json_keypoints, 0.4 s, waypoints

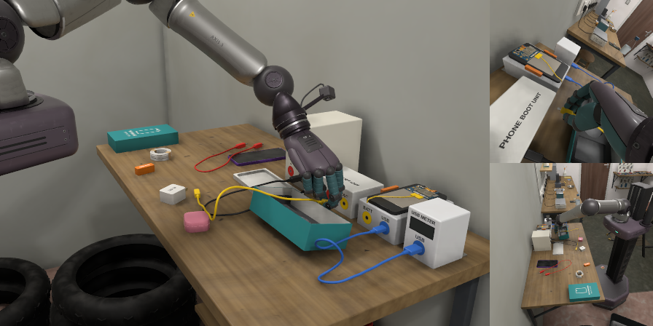R 473 -356 45, 17 -7 -98, -40 -92 0, 6, tips 17 35 124, 24 57 126, 6 56 125, -10 43 56, -22 42 51. Base. Camera -229 -730 408, 73 59 -35, 63 -78 0
{"arm": {"points": [452.6, -347.4, 163.0, 478.5, -344.1, 45.1, 468.0, -368.2, 45.0], "thumb": [16.8, 34.9, 124.3], "index": [23.7, 56.9, 126.1], "middle": [6.3, 55.5, 124.6], "ring": [-10.1, 42.8, 56.0], "little": [-21.8, 41.6, 50.8]}, "base": [0.0, 0.0, 0.000]}

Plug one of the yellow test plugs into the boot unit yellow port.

{"arm": {"points": [482.3, -358.6, 154.2, 494.2, -352.6, 34.5, 486.0, -370.9, 34.4], "thumb": [19.7, 57.8, 115.3], "index": [21.7, 44.5, 121.7], "middle": [5.5, 46.3, 120.5], "ring": [-10.5, 42.3, 55.8], "little": [-21.4, 41.7, 50.6]}, "base": [-0.1, -0.2, 0.000]}
